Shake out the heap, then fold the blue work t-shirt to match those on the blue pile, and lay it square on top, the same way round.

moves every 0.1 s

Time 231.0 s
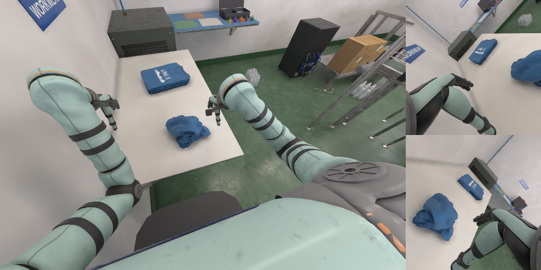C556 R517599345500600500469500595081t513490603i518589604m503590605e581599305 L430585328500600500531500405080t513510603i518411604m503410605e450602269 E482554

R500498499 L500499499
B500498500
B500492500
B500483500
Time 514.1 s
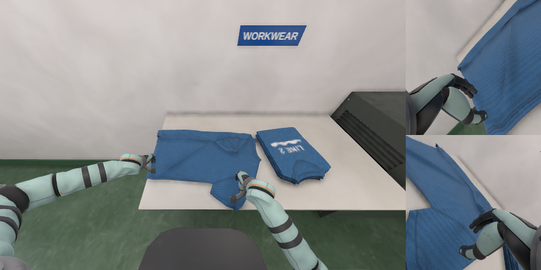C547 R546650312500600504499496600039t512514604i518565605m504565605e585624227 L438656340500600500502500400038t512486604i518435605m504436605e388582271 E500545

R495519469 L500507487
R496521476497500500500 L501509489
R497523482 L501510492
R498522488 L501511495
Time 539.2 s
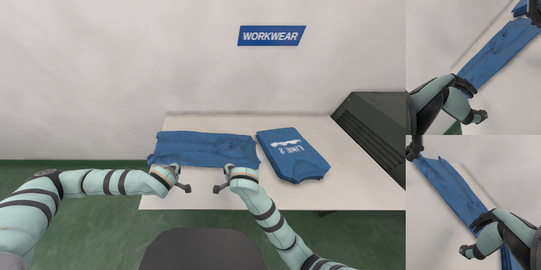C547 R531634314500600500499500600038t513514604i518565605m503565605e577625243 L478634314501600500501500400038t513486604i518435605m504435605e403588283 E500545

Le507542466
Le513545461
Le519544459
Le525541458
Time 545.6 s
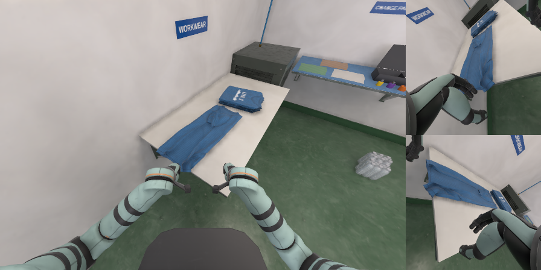C547 R530634314500600500498500600038t513514604i518565605m503565605e574625242 L477634314500600500501500400038t513486604i518435605m504435605e419620253 E500545

B504554430
B504557426
B504558424
B504559424
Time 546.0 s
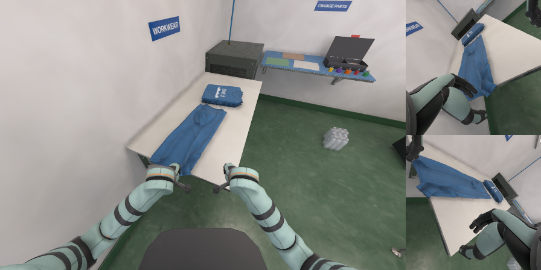C547 R531634315500600500498500600038t513514604i518565605m503565605e577625244 L478634314500600500501500400038t513486604i518435605m504435605e422620252 E500545

B504558425
B504555428
B503551434
B502546440
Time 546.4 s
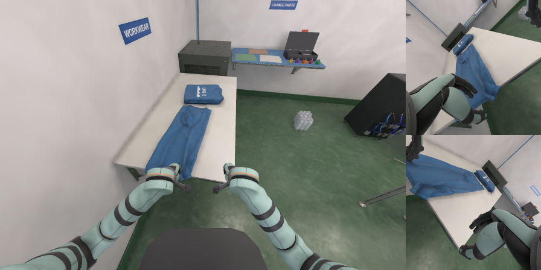C547 R531634315501600500499500600038t513514604i518565605m503565605e578625244 L478634314500600500501500400038t513486604i518435605m504435605e423620252 E500545

B502540448
B502534457
B501526467
B500517478
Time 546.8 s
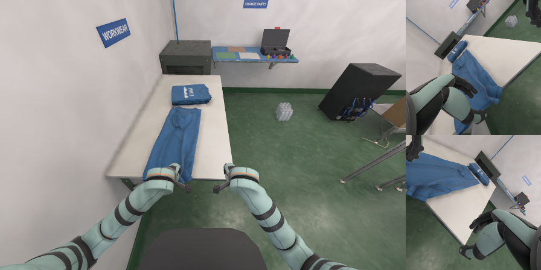C547 R532634314501600500499500600038t513514604i518565605m503565605e579625244 L479634314500600500501500400038t513486604i518435605m504435605e424620251 E500545

B500508489
B500508497
B500519501
B500533501
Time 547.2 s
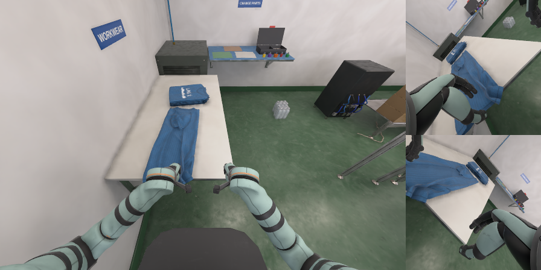C547 R530635314499600500499500600038t513514604i518565605m503565605e574625244 L477634314499600500501500400038t513486604i518435605m504435605e419620251 E500545

B500540501
B500538501
B500527500
hold
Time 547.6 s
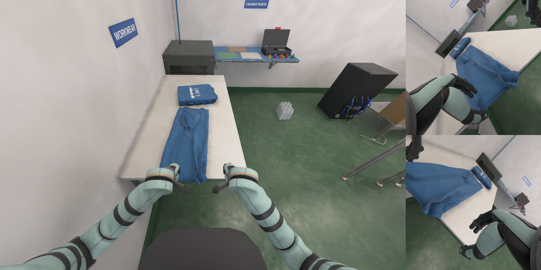C547 R533634314502600500499500600038t513514604i518565605m503565605e582624244 L480634314502600500501500400038t513486604i518435605m504435605e427620251 E500545

hold
hold
hold
hold
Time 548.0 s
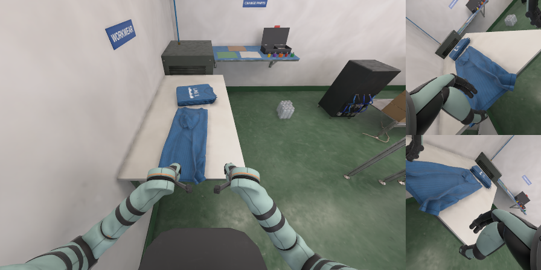C547 R530635314499600500498500600038t513514604i518565605m503565605e574625244 L477634314499600500501500400038t513486604i518435605m504435605e419620251 E500545

hold
hold
hold
hold
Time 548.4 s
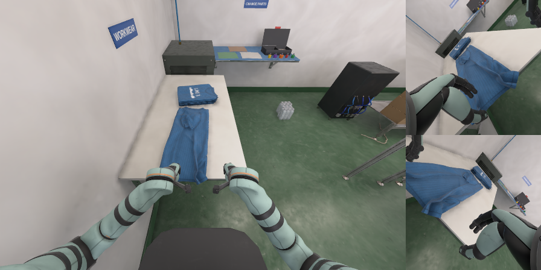C547 R532634314501600500499500600038t513514604i518565605m503565605e578625244 L478634314501600500501500400038t513486604i518435605m504435605e423620251 E500545

hold
Le504502496
Le516508486
Le528513477
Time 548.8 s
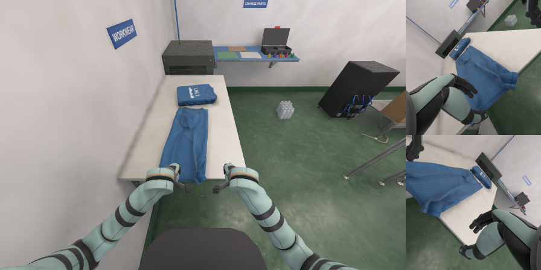C547 R531634314500600500498500600038t513514604i518565605m503565605e577625243 L478634314500600500501500400038t513486604i518435605m504435605e425622248 E500545

Le534513474
Le535510475
Le524505483
hold
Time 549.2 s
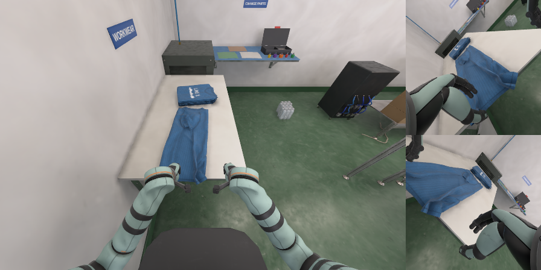C547 R531634314500600500499500600038t513514604i518565605m503565605e577625244 L478634314501600500501500400038t513486604i518435605m504435605e439626239 E500545

hold
hold
R492499505e499498511 L494499505500499500500e491499507
R484499512500501500500e498496524 L488500512500498500500e483497514
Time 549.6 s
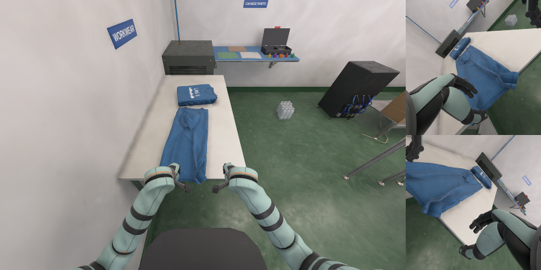C547 R530634315500600500499500600038t513514604i518565605m503565605e577624246 L477634315500600500502500400038t513486604i518435605m504435605e437625240 E500545

R477501519e497493534 L482502519500496500500e483496515
R472504523500501500500e496489539 L477504523500495500500
R472506524500502500500e494488538 L477507524500495500500e490496509
R473508522e493487534 L479509522501495500500e494498507
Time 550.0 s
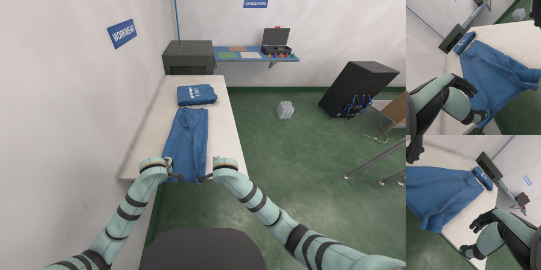C547 R519637325501600499501501600038t513514604i518565605m503565605e575620261 L468637324500600499509499400038t513486604i518435605m504435605e432624245 E500545

R476510519501502501500e493488530 L481511518501495500500
R479511517e491490523 L482512516501495500500
R481512516500501501500e488492517 L484514516501495501500
R483514515500501501500e488493513 L486516515501495501500
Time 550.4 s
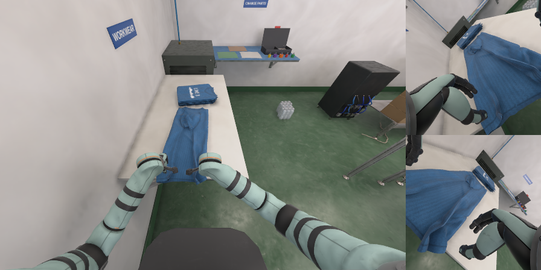C547 R508642333501600499503500600038t513514604i518565605m503565605e570615272 L460643333500600500516500401038t513486604i518435605m504435605e428622248 E500545

R486515513501502501500e490494510 L488517512500495500500
R488516511 L489518510500495500500
R491520509 L491522509501496500500
R493522507 L493525507501497500500
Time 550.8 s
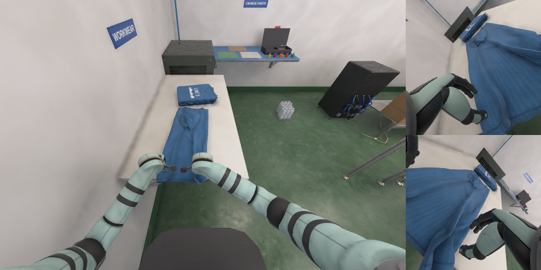C547 R503651339501600500505500600038t513514604i518565605m503565605e565613276 L455653338500600500523500403038t513486604i518435605m504435605e426621250 E500545

R495520504500500501500 L495522505501498500500
R497515502 L497516502500498500500
R499507501 L499508500500499500500
hold
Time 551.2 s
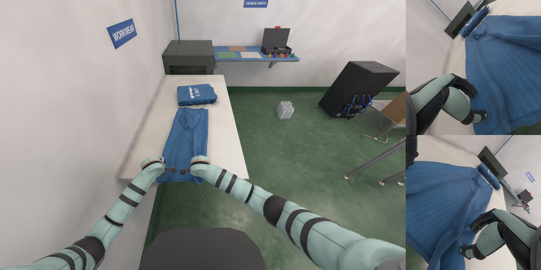C547 R501658340500600500505500600038t513514604i518565605m503565605e563612277 L453661340500600500526500403038t513486604i518435605m504435605e426621250 E500545

hold
hold
R501501499 L500500499
R501504499 L500503500
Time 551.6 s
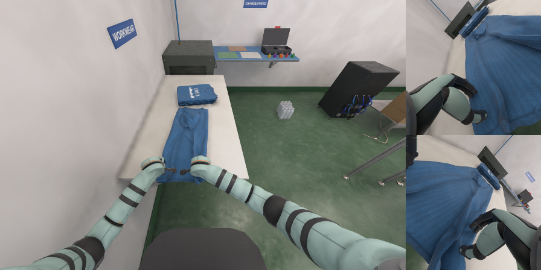C547 R501659340500600500505500600038t513514604i518565605m503565605e564612277 L453661340500600500526500403038t513486604i518435605m504435605e425621250 E500545

R500507500 L501505500
R500509500 L502505500
R501510500 L501506499
R501510499 L501506499
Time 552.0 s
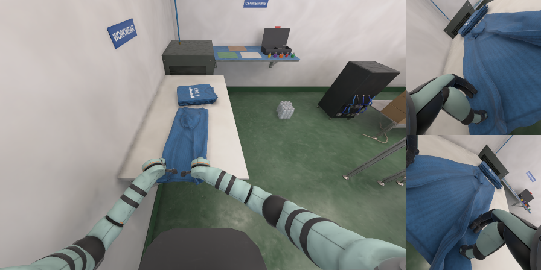C547 R501663341500600500505500600038t513514604i518565605m503565605e563612277 L453664340500600500526500403038t513486604i518435605m504435605e426621250 E500545

R500508499e500498503 L501505500
R501505499 L501503500
R501502500
hold
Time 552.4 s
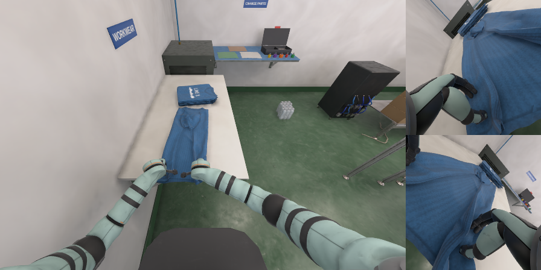C547 R501666341500600500505500600038t513514604i518564605m503565605e563612278 L453666340500600500526500403038t513486604i518435605m504435605e426621251 E500545

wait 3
Rt500500501 L500500499
Lt500500501
R501500499 L501501499
R500501499
L500501499
Lt501501500
Lm499500501
R501501499t500499499 Li499500501
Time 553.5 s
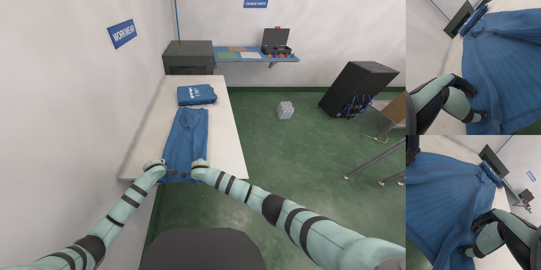C547 R501666341500600500505500600038t513514605i518565605m503565605e563612278 L453666341500600500526500403038t512486605i518436605m503436605e426621251 E500545

Rt500504499i500498500m500498500 Lt500496500i500502501m500502501
Rt500506499i500495500m500495500 Lt500495500i500505500m500505500
Rt500505500 Lt500494500i500507500m500506500
Rt500504500i500495500m500495500 Lt500494500i500507500m500506500
Rt500503500i500495500m500495500 Lt501494500i500507500m500506500
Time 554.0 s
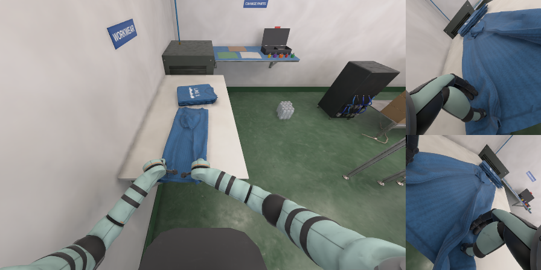C547 R501666341500600500505500600029t513519604i518561605m503560605e563612278 L453666341500600500526500403028t512482605i518441606m503441605e426621251 E500545

Rt500504500i500495500m500495500 Lt501494500i500507500m500506500
R500501499i500495500m500495500 Lt501493499i500508499m500506499
Rt500504500i500495500m500495500 Lt500493499i500508499m500506499
Rt500504500i500494500m500495500 Lt500493499i500508499m500505500
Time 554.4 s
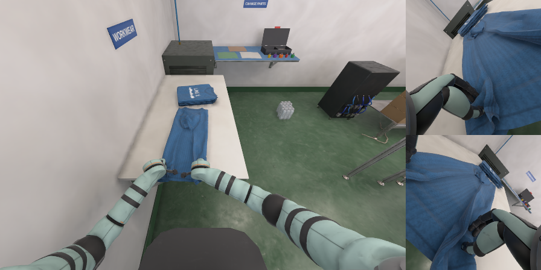C547 R501666341500600500505500600023t513521604i518558606m503555605e563612278 L453666341500600500526500403018t512478605i518447606m503446605e426621251 E500545

Rt500505500i500494500m500495500 Lm500504501
R500500499t500505500i500493500m500495500 Lt501494500i500507500m500504501
Rt500506500i500493500m500495500 Lt501499500i500507500m500506500
R500501499t500506500i500492499m500494500 Li500509498m500506499
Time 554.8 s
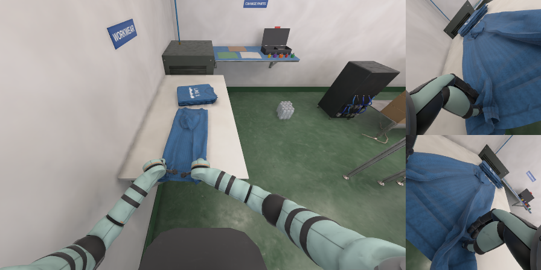C547 R501666341500600500505500600013t513525605i518552606m503549606e563612278 L453666341500600500526500403011t512476605i518452607m503451606e426621251 E500545

Rt500507500i500491499m500494500 Li500510497m500507499
Rt500507499i500492499m500494499 Lm500506499
Rt500504499i500492499m500493499 Li500502500m501506500
Rt500503499i500492498m500493499 Lt501496499i500502499m501502500
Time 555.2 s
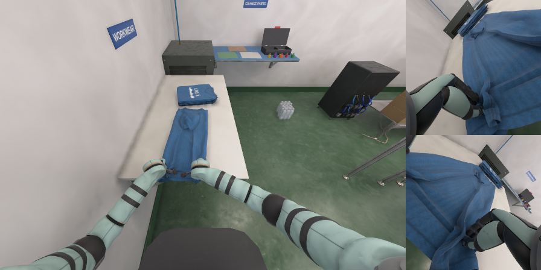C547 R501666341500600500505500600006t513527606i518546606m503544606e563612278 L453666341500600500526500403006t512478605i518460605m503457606e426621251 E500545

Rt500512497i499492497m501496498 Lt502479494i498512495m501506497
Rt503529488i498483492m501491494 Lt504464484i496522487m501511493
Rt506543476i497475485m502486491 Lt507456473i495529480m501514490
R501500499t507545471i497471482m502485490
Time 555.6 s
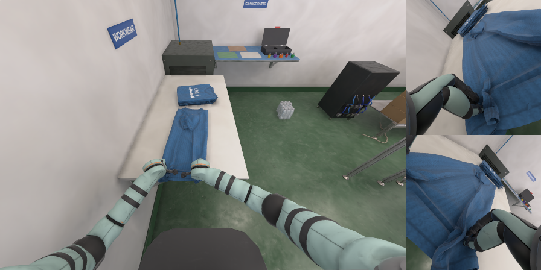C547 R501666341500600500505500600001t513529605i517543605m502542605e563612278 L453666341500600500526500403001t512474605i518461604m503460604e426621251 E500545

R501501499 Lt508457473m502512492
Lt507457473m502513492
Ri497471481m502485491 Lt507456473
Rt507544471 Lm501514492
hold
Rm502484490
Rt507544471
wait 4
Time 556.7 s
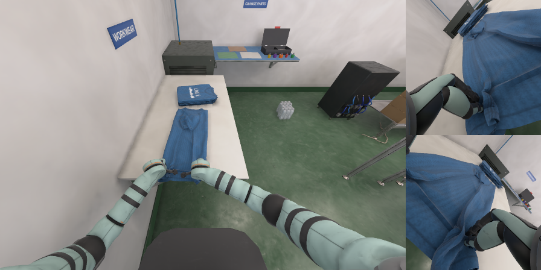C547 R501666341500600500505500600000t512529605i518542605m503542605e563612278 L453666341500600500526500403001t512474605i518461604m504460604e426621251 E500545

R501498499 L500499498
R500495498501500500500 L500496498501500500500
R500491498 L500491497
R500487496502500500500 L500487496501500500500
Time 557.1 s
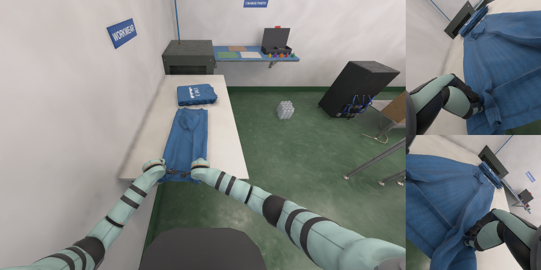C547 R501664340500600501505499600000t512529605i518542605m503542605e563612277 L453664339500600501526501403001t512474605i518462604m504459605e426621249 E500545

R500485495 L501485496502500501500m501515491
R500486496502501499500 L501485496
R500489497 L501488496501500500500
R500491498501500500500 L500492498i495527481
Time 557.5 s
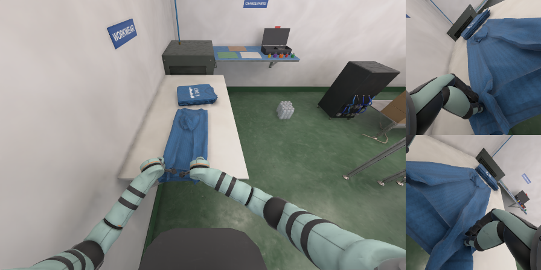C547 R501659339501600503506497600000t512529605i518542605m503542605e563613275 L453659339499600503526503403001t512474605i518462604m504460605e426622248 E500545

L500495499
hold
hold
hold
hold
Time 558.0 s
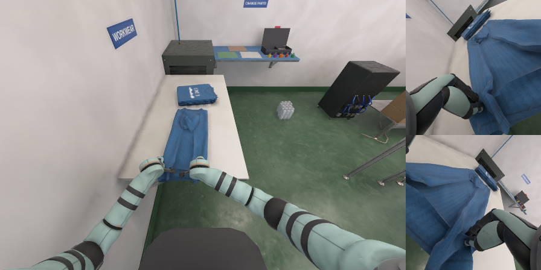C547 R501658339501600504506496600000t512529605i518542605m503542605e564613275 L453658338500600503526503403001t512474605i518462604m503460605e426622248 E500545

R501494497 L501494497501500501500
R501489495501500500500 L501489495
R501484493502500500500 L501484493502501500500
R501480492503500500500e503501498 L500480492502501501500
